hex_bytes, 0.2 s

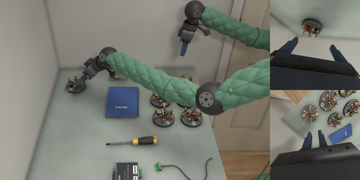R 232 775 1170, -15 98 -11, -33 -16 -93, 22. L -255 861 1096, -68 70 24, -33 0 -94, 110. Camera 1769, 0 66 76, 100 0 0

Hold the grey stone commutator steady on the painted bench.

76499282B74F7A26F4CD073879C847800800800000
